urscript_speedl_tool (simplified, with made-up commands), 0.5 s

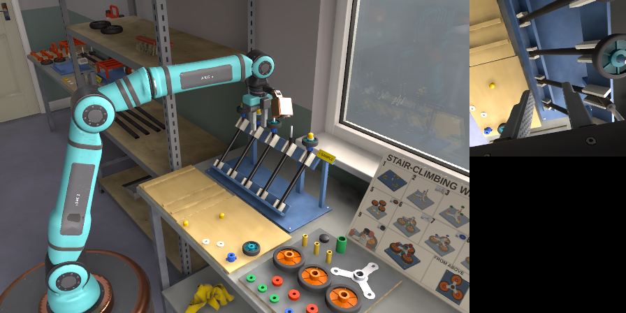R 73 644 1365, 0 100 0, 80 0 60, 37. Base. Camera 924, -1 49 87, 100 2 0

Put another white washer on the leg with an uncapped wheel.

speedl(in_tool([-0.101, -0.172, 0.127, 0.00, 0.00, 0.00]), a=5)
rq_move(169)
set_base([0.000, 0.000, 0.000])
